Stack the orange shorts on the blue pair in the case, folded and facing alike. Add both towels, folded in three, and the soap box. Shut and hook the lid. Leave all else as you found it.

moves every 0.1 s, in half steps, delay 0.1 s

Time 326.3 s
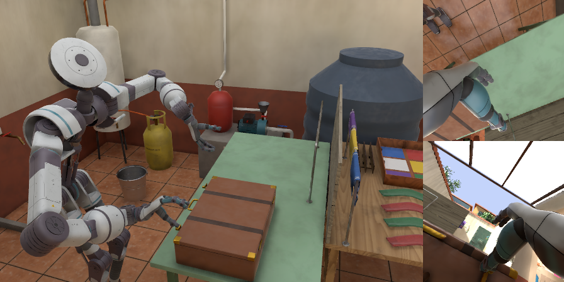C525 R461725552591533474531405491110t522492653i530623654m506623654e357684475 L497703690594529483529404495110t521508653i530377655m506377655e406646793

R480498513 L500500500
R465496516501502502500t497500500
R455496512t500500501e487502498
R443494503502504504500e475494491
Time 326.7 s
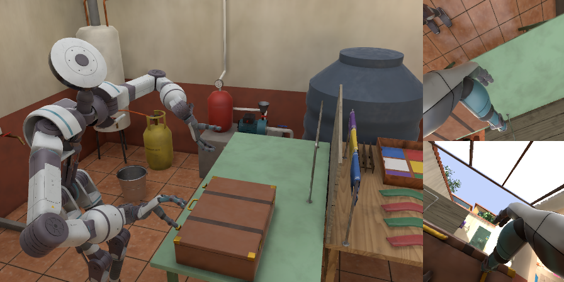C525 R456724555590533473532406490110t520492653i530623654m506623654e355685475 L497703690594529483529404495110t521508653i530377655m506377655e406646793

R437494488501506506500t502500500e458490484
R443494473502506508500e447484480
R456492462502506508500e446474478
R464490453502506508500e443466478
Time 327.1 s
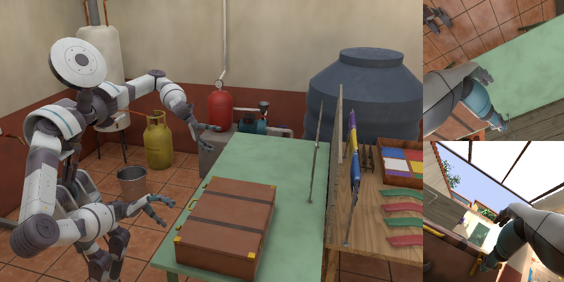C525 R445723552588537471535407488110t521493653i530623654m506623654e348683473 L497703690594529483529404495110t521508653i530377655m506377655e406646793

R466492448504506507500e436464477
R468490442504504507500e428458479
R468488438504504507500e425452481
R468490438502506508500e424452483
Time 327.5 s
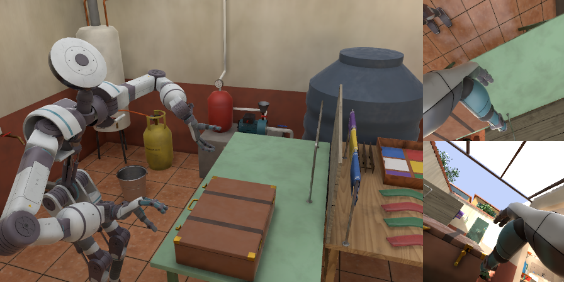C525 R436721540585543468540410485110t521492653i530623654m506623654e331672467 L497703690594529483528404495110t521508653i530377655m506377655e406646793

R469490437502506508500e422456489
R470488439503506505500e423454490
R471492441503504505500
R473490440503504505500
